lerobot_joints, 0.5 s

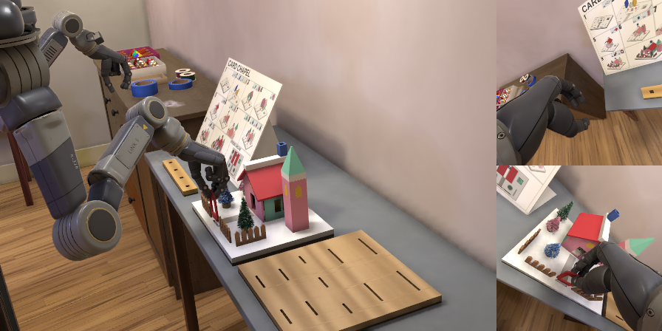R joints 53 26 -93 113 -3 -86 44, 431 -105 83, 2 -7 -100, 100 2 2, 0, tips 15 39 125, 23 54 126, 6 54 126, -10 42 58, -22 42 52. L joints 107 46 -61 120 48 -94 10, 333 471 223, 0 1 -100, -91 -42 0, 28, tips 15 -25 124, 24 -68 125, 6 -68 125, -10 -40 66, -21 -39 59. Torso joints 617. Base. Camera 136 -1258 635, 30 87 -39, 93 -36 -9
{"right_j1.pos": 53.0, "right_j2.pos": 25.9, "right_j3.pos": -93.2, "right_j4.pos": 113.3, "right_j5.pos": -3.0, "right_j6.pos": -85.7, "right_j7.pos": 43.9, "right_grip.pos": 0, "right_thumb_x.pos": 15.0, "right_thumb_y.pos": 38.9, "right_thumb_z.pos": 124.8, "right_index_x.pos": 23.2, "right_index_y.pos": 53.6, "right_index_z.pos": 126.0, "right_middle_x.pos": 5.9, "right_middle_y.pos": 53.7, "right_middle_z.pos": 125.8, "right_ring_x.pos": -10.2, "right_ring_y.pos": 42.1, "right_ring_z.pos": 57.6, "right_little_x.pos": -21.6, "right_little_y.pos": 41.6, "right_little_z.pos": 52.1, "left_j1.pos": 106.7, "left_j2.pos": 46.3, "left_j3.pos": -60.7, "left_j4.pos": 119.8, "left_j5.pos": 47.9, "left_j6.pos": -94.2, "left_j7.pos": 9.7, "left_grip.pos": 29, "left_thumb_x.pos": 14.8, "left_thumb_y.pos": -25.4, "left_thumb_z.pos": 124.2, "left_index_x.pos": 23.9, "left_index_y.pos": -68.4, "left_index_z.pos": 124.9, "left_middle_x.pos": 6.0, "left_middle_y.pos": -68.2, "left_middle_z.pos": 124.7, "left_ring_x.pos": -10.1, "left_ring_y.pos": -40.1, "left_ring_z.pos": 66.1, "left_little_x.pos": -21.0, "left_little_y.pos": -39.0, "left_little_z.pos": 59.2, "t1.pos": 617.4, "forward.pos": 0.0, "left.pos": 0.0, "turn_left.pos": 0.0}

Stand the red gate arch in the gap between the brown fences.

{"right_j1.pos": 53.9, "right_j2.pos": 25.7, "right_j3.pos": -93.9, "right_j4.pos": 113.0, "right_j5.pos": -3.1, "right_j6.pos": -85.0, "right_j7.pos": 43.7, "right_grip.pos": 0, "right_thumb_x.pos": 16.3, "right_thumb_y.pos": 48.2, "right_thumb_z.pos": 121.7, "right_index_x.pos": 22.0, "right_index_y.pos": 47.9, "right_index_z.pos": 124.0, "right_middle_x.pos": 5.6, "right_middle_y.pos": 49.1, "right_middle_z.pos": 123.7, "right_ring_x.pos": -10.5, "right_ring_y.pos": 41.6, "right_ring_z.pos": 57.5, "right_little_x.pos": -21.3, "right_little_y.pos": 41.6, "right_little_z.pos": 52.0, "left_j1.pos": 106.7, "left_j2.pos": 46.3, "left_j3.pos": -60.7, "left_j4.pos": 119.8, "left_j5.pos": 47.9, "left_j6.pos": -94.2, "left_j7.pos": 9.7, "left_grip.pos": 29, "left_thumb_x.pos": 14.9, "left_thumb_y.pos": -26.1, "left_thumb_z.pos": 124.2, "left_index_x.pos": 23.8, "left_index_y.pos": -67.6, "left_index_z.pos": 124.9, "left_middle_x.pos": 6.0, "left_middle_y.pos": -67.6, "left_middle_z.pos": 124.7, "left_ring_x.pos": -10.2, "left_ring_y.pos": -40.1, "left_ring_z.pos": 65.9, "left_little_x.pos": -21.1, "left_little_y.pos": -39.1, "left_little_z.pos": 58.8, "t1.pos": 617.4, "forward.pos": 0.1, "left.pos": -0.1, "turn_left.pos": 0.0}
